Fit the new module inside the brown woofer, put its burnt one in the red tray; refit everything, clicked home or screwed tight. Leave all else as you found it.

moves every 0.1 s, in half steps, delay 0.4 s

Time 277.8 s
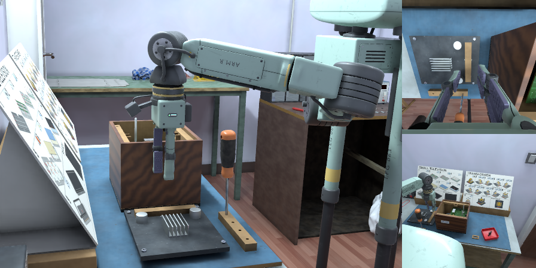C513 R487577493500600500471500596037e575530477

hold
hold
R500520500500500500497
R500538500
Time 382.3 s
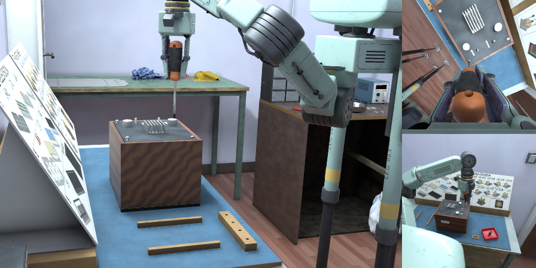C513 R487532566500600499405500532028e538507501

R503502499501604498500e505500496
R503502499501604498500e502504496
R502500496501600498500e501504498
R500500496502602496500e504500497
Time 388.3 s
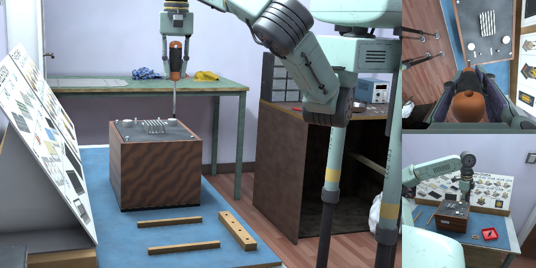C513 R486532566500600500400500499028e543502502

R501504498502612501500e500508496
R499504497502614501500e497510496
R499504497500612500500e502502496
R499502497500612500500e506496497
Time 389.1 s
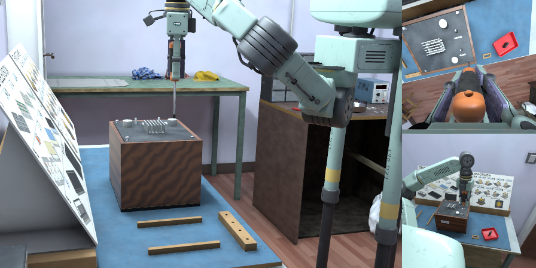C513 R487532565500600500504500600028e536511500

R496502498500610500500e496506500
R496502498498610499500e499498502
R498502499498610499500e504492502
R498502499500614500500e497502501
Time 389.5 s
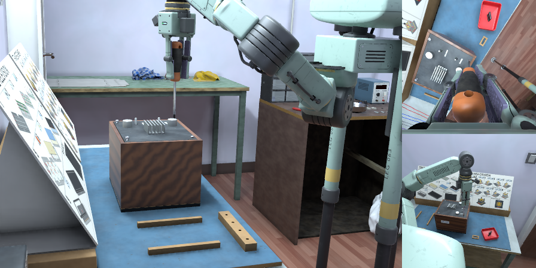C513 R487533564500600500583500556028e537511500

R498502499500610500500e496502503
R497502501498610499500e498496504
R497502501497610501500e498496504
R497502501497612501500e498496504
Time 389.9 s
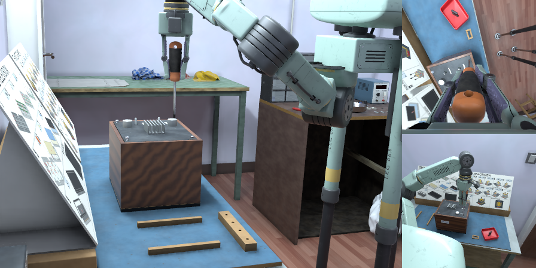C513 R486533564500600500599500488028e537511500

R497502501498604499500e496502503
R497502501497566501500
hold
hold
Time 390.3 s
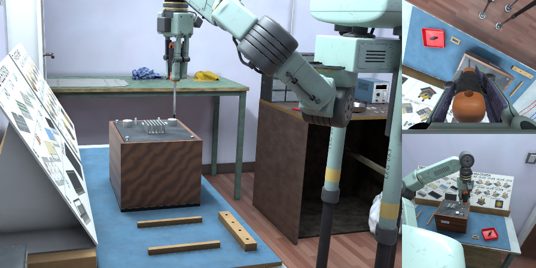C513 R486533564500600501560500420028e536511500

hold
R499498497499494502500
R499494497499488502500
R499490497497484501500
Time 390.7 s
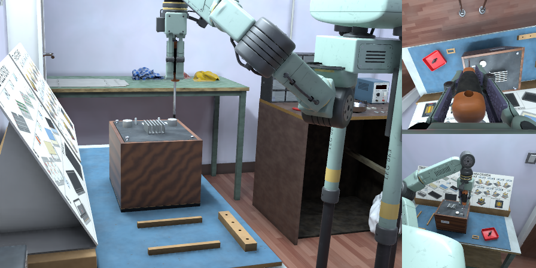C513 R486533565501600500514500401028e535512501

R498490499497478501500e512478504
R500494500500448500500e523468503
R503498499500414500500
R504500497500398500500
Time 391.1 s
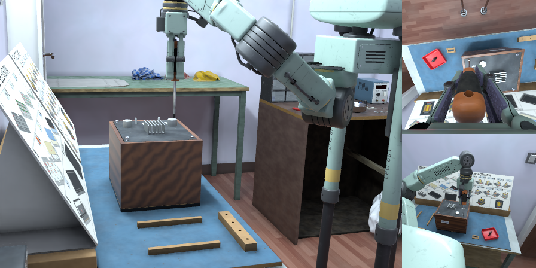C513 R486532564500600500520500402028e536511501

R501500498499394502500e521476502
R501498498501396503500e507494499
R503500499502396501500e504500497
R503500499500396500500e503500499
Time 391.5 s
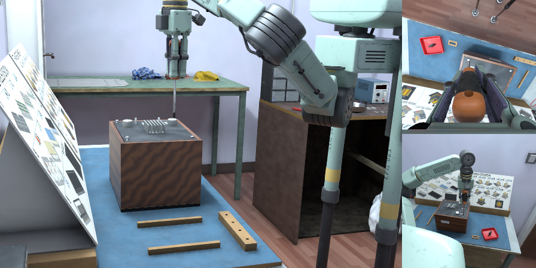C513 R486531564500600499561499421028e540505502

R502498501500396500500e498504499
R502498501500396500500e496506498
R504500502500396500500e499502497
R504500502500394500500e501500498
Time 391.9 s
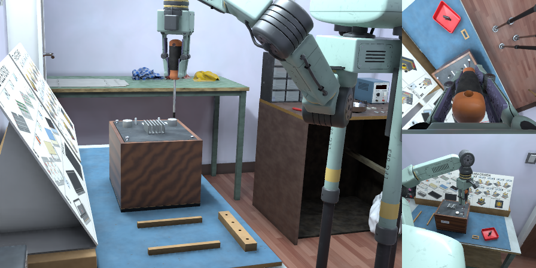C513 R486531564500600500599500486028e543502501

R502500501500394500500e504496500
R501500503500396500500e504496502
R501500503500394500500e502496501
R501500503500394500500e497502501
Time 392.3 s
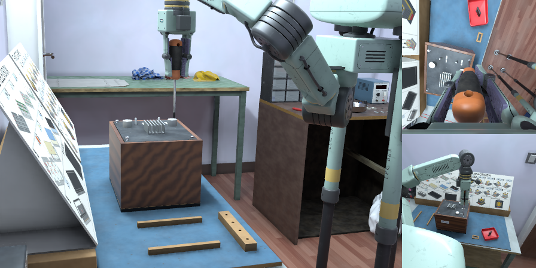C513 R487531564500600500581500559028e543502501

R501500503500394500500e496506500
R498500504500394500500e497502501
R498498504500396500500e497498501
R499498502500394500500e496502500
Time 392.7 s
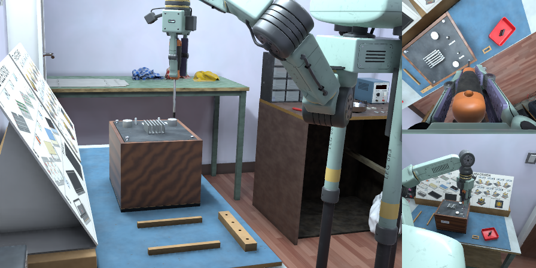C513 R487531565500600500517500599028e544501501

R499500502500396500500e494506499
R497500501500394500500e501496503
R497500501500394500500e503494504
R497498501500394500500e511484506
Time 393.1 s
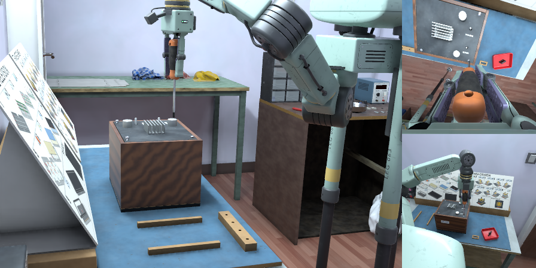C513 R487531565500600500435500576028e543502502

R497500501500398500500e504492505
R498502499500428500500e502498501
R498504499500458500500
R500506500500476500500
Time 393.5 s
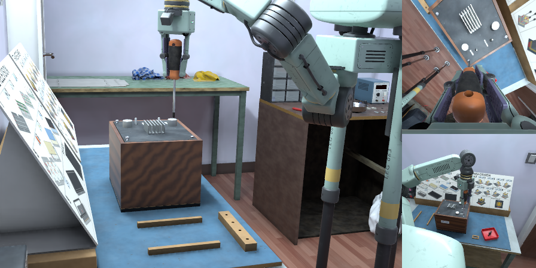C513 R486531565500600500402500518028e543502502

R500508500500492500500
R500506500500538500500
R500504500500584500500e466546487
R501504498501608503500e468548488
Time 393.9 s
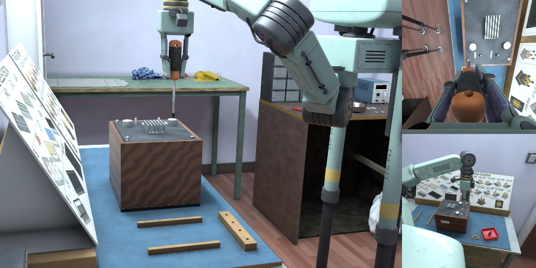C513 R486532565500600500404500472028e544500503

R503504499501614503500
R503504499501614503500e474540493
R500504500500612500500e486520497
R499504497500612500500e500504496
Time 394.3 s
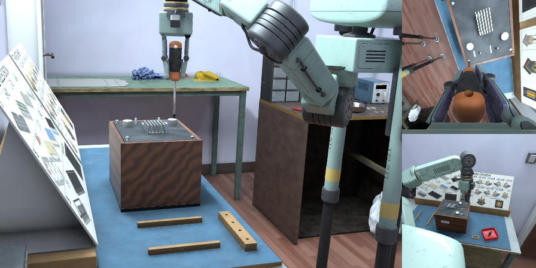C513 R487532565501600500402501518028e540506501

R501504498502612501500e500508496
R499504497502612501500e498510495
R499504497500610500500e502504496
R499504497500612500500e506496497
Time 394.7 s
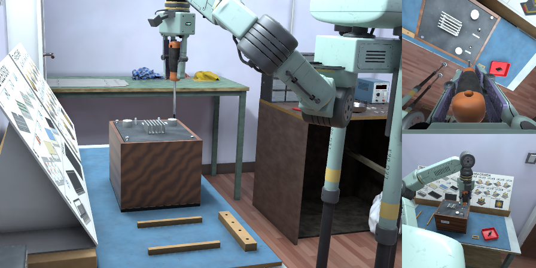C513 R487532565500600500446500584028e536510501

R499502497500612500500e505498498
R499502497500614500500e501502498
R499502497500610500500e503498499
R499502497500612500500e498504499
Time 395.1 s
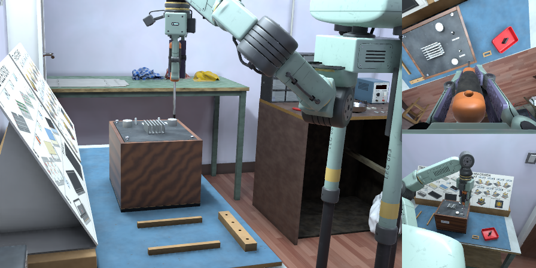C513 R487533565500600500514500599028e536511500

R496502498500610500500e496506500
R496502498498612499500e499498502
R496502498498612499500e504492502
R498502499500610500500e497502501
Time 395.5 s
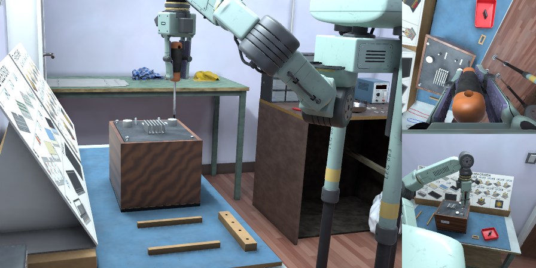C513 R487533564500600500588500548028e537511500

R498502499500608500500e496502503
R497502501498612499500e498496504
R497502501497610501500e498496504
R497502501497612501500e498496504
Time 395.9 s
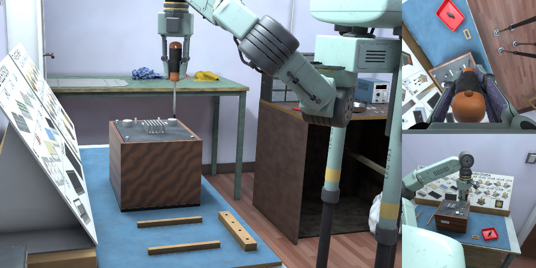C513 R486533564500600501598500479028e537511500

R497502501499604502500e496502503
R497502501497566501500
R498502499497524501500
hold
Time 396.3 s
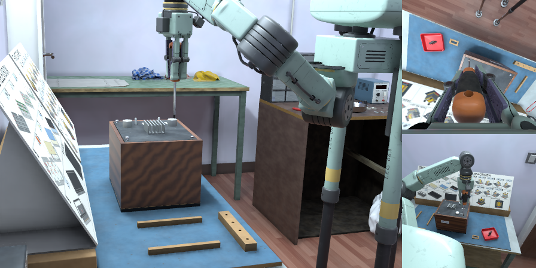C513 R486533564500600501542500409028e536511500

hold
R499498497499492502500
R498494499497486501500
R500492500497484501500
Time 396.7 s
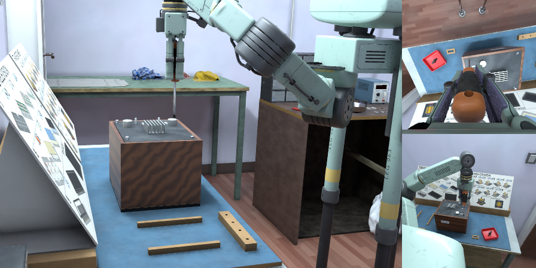C513 R486533565501600500513500401028e535512501

R501492498497480501500
R501494498499448502500e524468501
R501496498500414500500
R503498499500398500500
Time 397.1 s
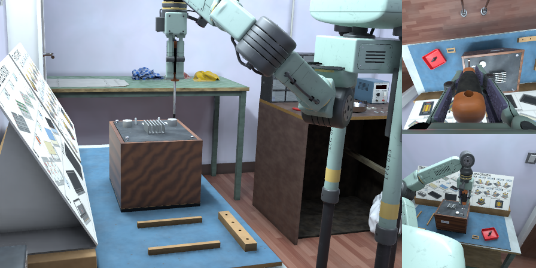C513 R486532564501600500519500402028e536511501

R501500498502396501500e522478500
R501500498501394503500e506500497
R503500499500396500500e504500497
R504500500500394500500e504496500
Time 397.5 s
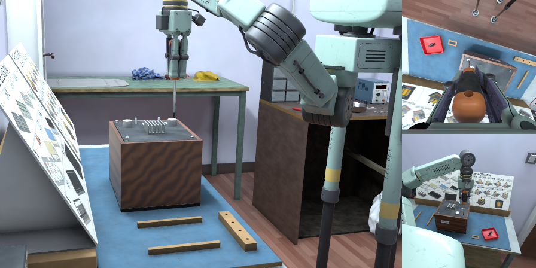C513 R486531564501600499560499420028e540505501

R504498500500396500500e501502498
R502500501500396500500e496506498
R502500501500394500500e498502499
R502500501500394500500e502498501
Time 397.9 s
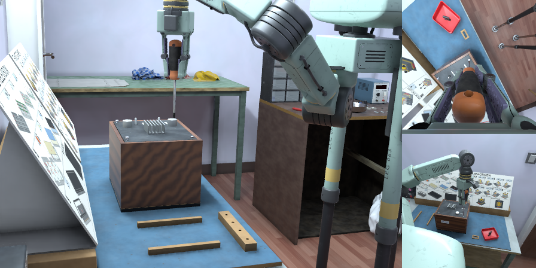C513 R486531564500600500599500486028e543502501

R504498502500394500500e504496502
R501498503500394500500e504496502
R501500503500394500500e502498501
R501500503500396500500e496502500
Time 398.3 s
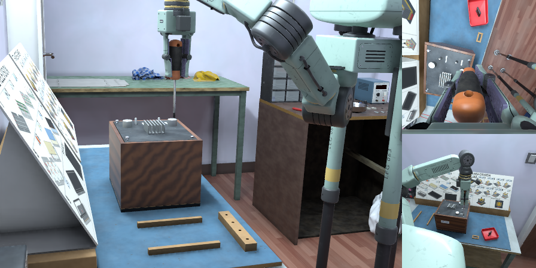C513 R487531564500600500581500558028e543502501

R501500503500396500500e494504499
R498500504500396500500e497500501
R498500504500394500500e498500504
R499498502500396500500e495504502
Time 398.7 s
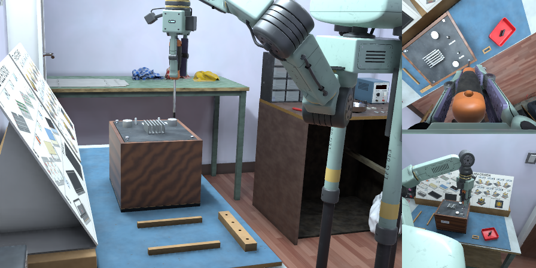C513 R487531565500600500506500600028e544502501

R499498502500398500500e493506501
R497500501500396500500e501494503
R497500501500392500500e501494503
R497500501500396500500e511484506
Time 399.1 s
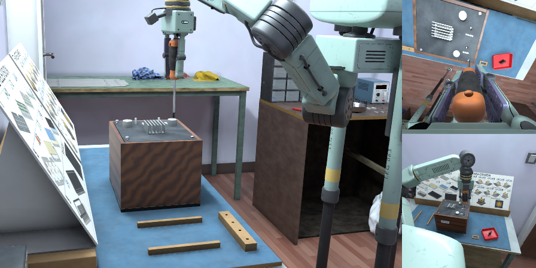C513 R487531565500600500435500576028e543502502

R497500501500400500500e504492505
R498500499500426500500e502498501
R498504499500458500500
R498508499500478500500
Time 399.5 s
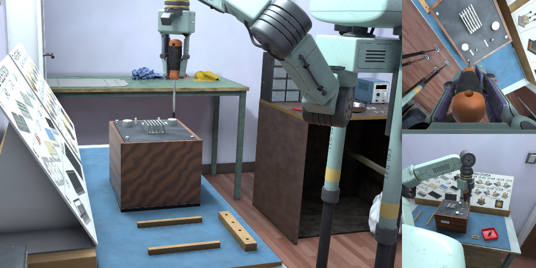C513 R486531565500600500400500509028e543501502

R500508500500492500500
R502508501500536500500
R502508501500584500500
R503508499501610498500
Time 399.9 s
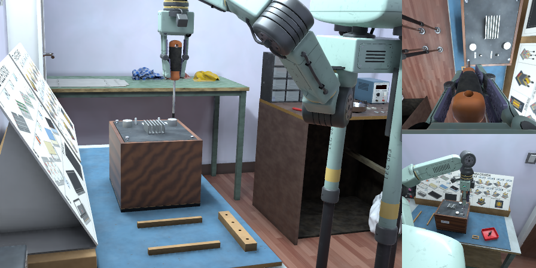C513 R486532565500600500404500472028e544500502

R501506498500614500500
R501504498502612501500e474540493
R501504498502612501500e489522494
R501504498502614501500e502504496
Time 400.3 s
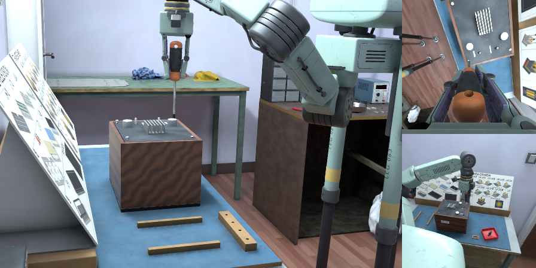C513 R487532565500600500402500518028e540506501

R501504498500616500500e500508496
R499504497500614500500e497510496
R499504497500614500500e502502496
R499504497502612501500e506496497
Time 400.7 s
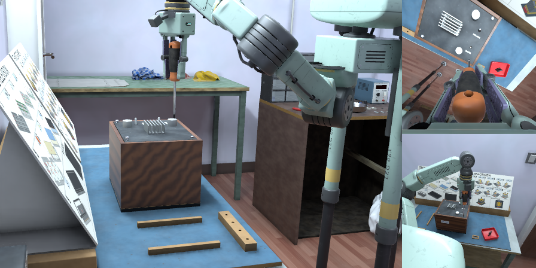C513 R487532565500600500437500578028e536511501

R499502497500612500500e504500497
R499502497500612500500e501502498
R499502497500610500500e503498499
R499502497500612500500e498504499
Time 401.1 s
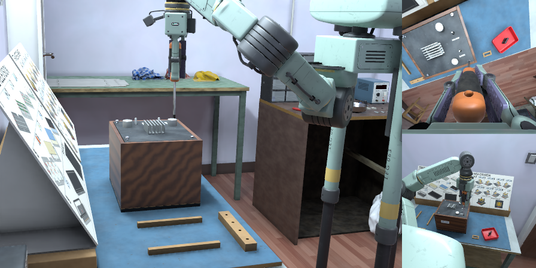C513 R487533565500600500515500599028e536511500

R496502498500610500500e496506500
R496502498499612497500e499498502
R496502498498612499500e504492502
R498502499500610500500e496504500
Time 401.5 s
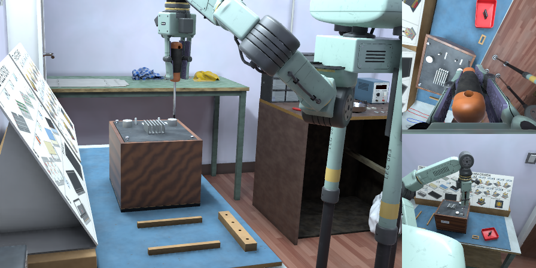C513 R487533564500600500582500557028e537511500

R497502501500612500500e495504502
R497502501498610499500e500494504
R497502501497612501500e500494504
R497502501499614502500e499498502
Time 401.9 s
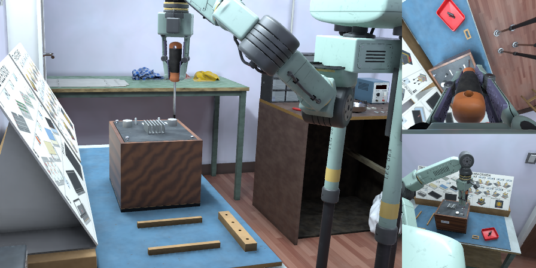C513 R486533564500600501598500478028e537511500

R497502501499604502500e495502502
R497502501497566501500
hold
hold
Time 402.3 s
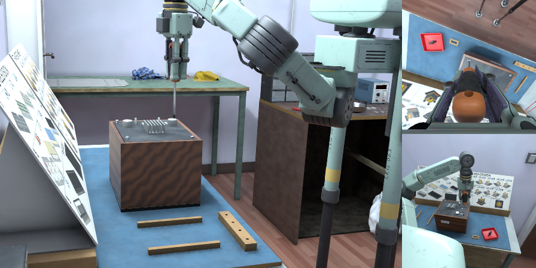C513 R486533564500600501551500414028e536511500

hold
R499498497499494502500
R499494497499488502500
R500492500497484501500
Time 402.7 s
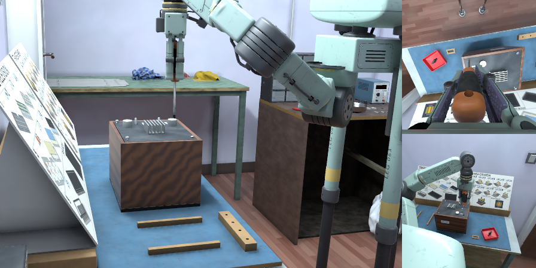C513 R486533565501600500514500401028e535512501

R500490500497478501500e513478505
R500494500499448502500e525468504
R502498496500414500500
R502500496500400500500
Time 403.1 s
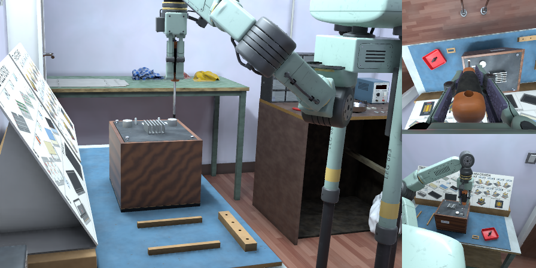C513 R486532564501600501519501402028e536511500

R501498498500398500500e520478501
R503498499500394500500e504500497
R503500499500394500500e504498497
R502500501500396500500e507494499
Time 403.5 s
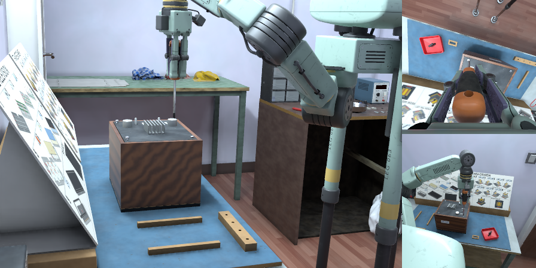C513 R486531564500600500568499426028e542503502

R504498502500394500500e501500498
R504500502500394500500e497508496
R502500501500396500500e501504498
R502500501500394500500e503500499
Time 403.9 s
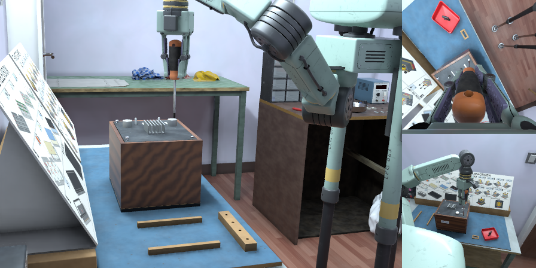C513 R486531564501600500600499495028e543501502

R502500501500394500500e503498499
R502500501500396500500e504494502
R501500503500396500500e502496501
R501498503500394500500e496502500
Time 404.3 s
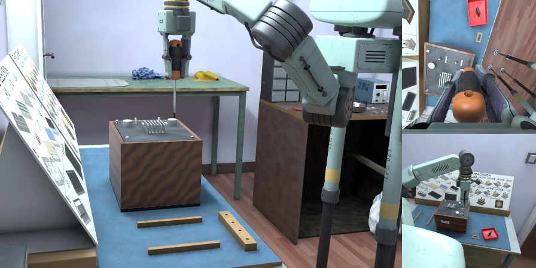C513 R487531564500600501581499559028e543502501

R500500504500396500500e493506501
R500500504500394500500e496502503
R499500502498392499500e498498504
R499498502500394500500e495502502
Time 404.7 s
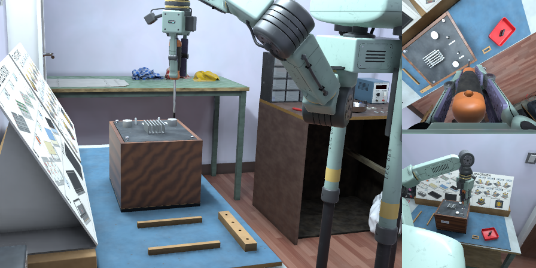C513 R487531565500600501517499599028e544502501

R497500501500396500500e493506501
R497500501500396500500e501494503
R497500501500396500500e501494503
R499498502500394500500e511484506
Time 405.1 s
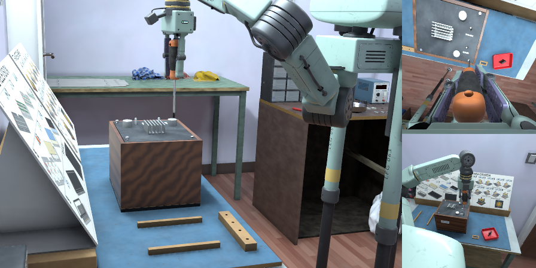C513 R487531565500600500442500582028e543502502

R497500501500402500500e504492505
R498500499500430500500e501498503
R498504499500458500500
R500508500500478500500
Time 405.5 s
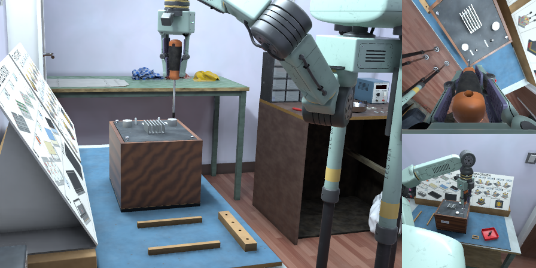C513 R486531565500600500402500518028e543502502

R500508500
R500506500500536500500
R500506500500582500500e468544488
R500504500500604500500e468544488
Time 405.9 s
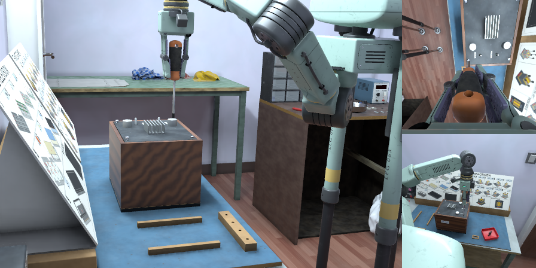C513 R486532565500600500404500473028e544500502

R501502498502608501500
R503502499501608503500
R501502498501608503500e485526494
R501502498502610501500e499506497
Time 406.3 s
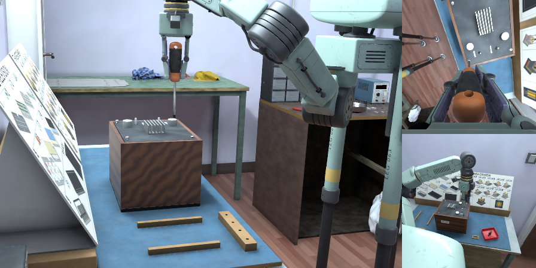C513 R487533566501600500400501508028e541504502

R501502498502608501500e506500497
R501502498500606500500e504500497
R499502497500606500500e501502498
R499502497500606500500e501502498
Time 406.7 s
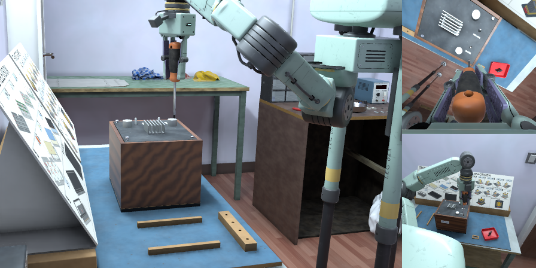C513 R487533565500600500444500583028e536511500

R499502497500608500500e501502498
R499502497500610500500e505496498
R499502497500608500500e501502498
R499502497500608500500e498504499
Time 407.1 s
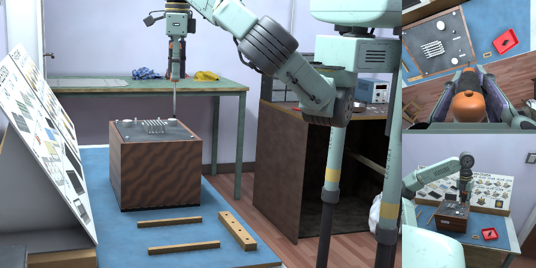C513 R487533565500600500509500600028e537511500

R496502498500608500500e500498500
R496502498500608500500e504492502
R496502498500600500500e499500502
R498502499500564500500
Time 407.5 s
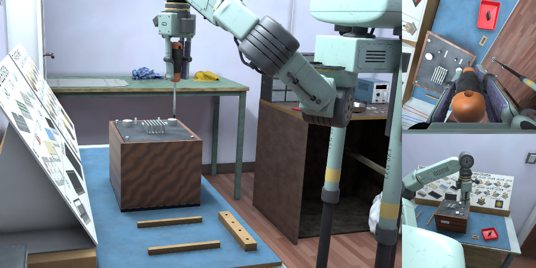C513 R487533564500600500578500563028e537511500

hold
hold
R500502500497500501500
R500502500497506501500
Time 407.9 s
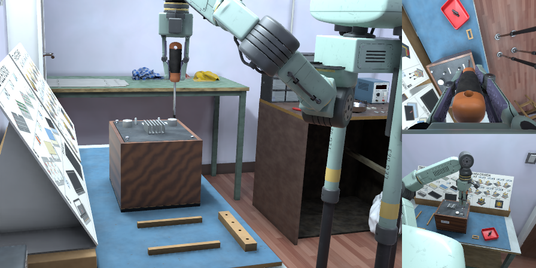C513 R486533564500600501600500491028e536512500

R498502499498542499500e504492502
R498502499500580500500e499498502
R498502499500600500500e499498502
R497502501497604501500e503492504
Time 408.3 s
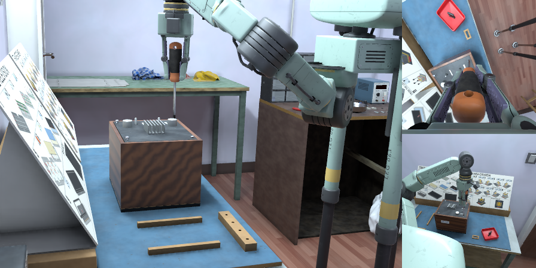C513 R486533564500600501599500489028e536512500

R497502501497604501500e498496504
R497502501497596501500e499498502
R498502499499558502500
R498502499499522502500
